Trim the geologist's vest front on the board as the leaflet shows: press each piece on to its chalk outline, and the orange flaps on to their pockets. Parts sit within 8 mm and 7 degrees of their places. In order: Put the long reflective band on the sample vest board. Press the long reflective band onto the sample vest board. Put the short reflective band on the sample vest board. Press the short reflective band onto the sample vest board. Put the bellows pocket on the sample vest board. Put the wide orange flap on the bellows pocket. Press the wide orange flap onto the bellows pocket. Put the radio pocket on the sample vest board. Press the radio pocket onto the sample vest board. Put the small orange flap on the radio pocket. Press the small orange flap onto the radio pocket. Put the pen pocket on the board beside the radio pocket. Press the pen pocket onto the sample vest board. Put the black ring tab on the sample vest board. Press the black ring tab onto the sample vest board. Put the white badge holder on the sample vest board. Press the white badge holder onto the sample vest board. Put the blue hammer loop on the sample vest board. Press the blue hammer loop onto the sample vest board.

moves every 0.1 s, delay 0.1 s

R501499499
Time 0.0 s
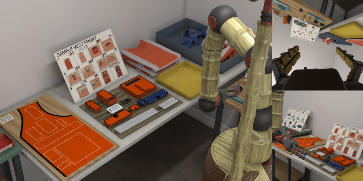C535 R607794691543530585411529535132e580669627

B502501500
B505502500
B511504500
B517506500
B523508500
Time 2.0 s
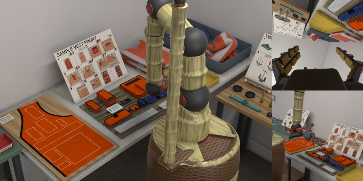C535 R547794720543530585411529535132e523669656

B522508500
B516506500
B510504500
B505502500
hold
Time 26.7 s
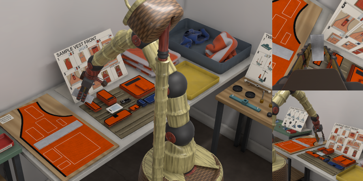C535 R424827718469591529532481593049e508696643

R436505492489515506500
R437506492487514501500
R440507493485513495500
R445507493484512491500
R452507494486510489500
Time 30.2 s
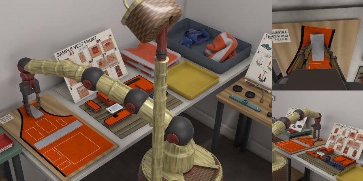C535 R361845708502600500571499571050e452759658

hold
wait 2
R503495499
R503492499
R502491499
hold
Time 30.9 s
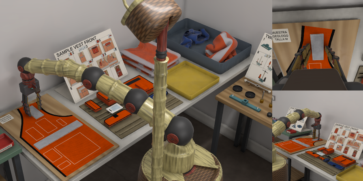C535 R361844708502600500571499571059e452758658

hold
hold
R503498499500500501469
hold
hold
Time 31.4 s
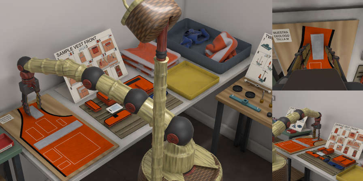C535 R361844708501600500571499571059e452758658

hold
hold
hold
hold
hold
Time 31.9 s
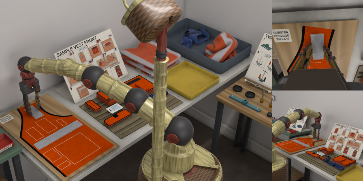C535 R361843708501600500571499571038e452757658

hold
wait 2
R503499499
R503500499
hold
R502499500
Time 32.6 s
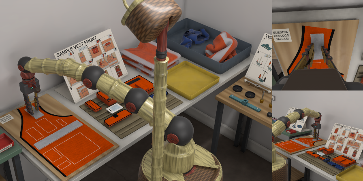C535 R361844708501600500571499571028e452757658

hold
R503499499
hold
hold
R502499499
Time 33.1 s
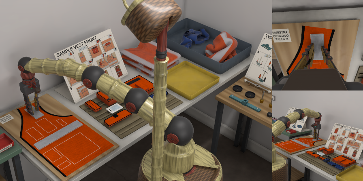C535 R361844708501600500571499571028e452757658

hold
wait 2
R502500499
hold
hold
R502494499
